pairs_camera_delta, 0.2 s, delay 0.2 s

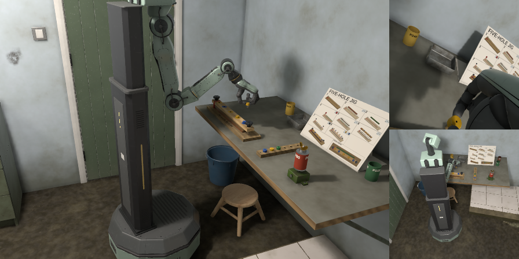R 299 -135 1909, 1 91 42, 100 0 -3, 6, tips 22 38 128, 24 72 130, 8 54 75, -13 52 68. Base. Camera 854, 2 -90 -43

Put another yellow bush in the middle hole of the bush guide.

position x=-55 y=-26 z=+75 rotation rx=+0.7 ry=-13.9 rz=-6.6 grip=-6 thumb thumb_x=+1 thumb_y=+6 thumb_z=-2 index index_x=+1 index_y=-7 index_z=-3 middle middle_x=+0 middle_y=+0 middle_z=+0 ring ring_x=+0 ring_y=+0 ring_z=+0 | base forward=+0 left=+0 turn_left=+0.0
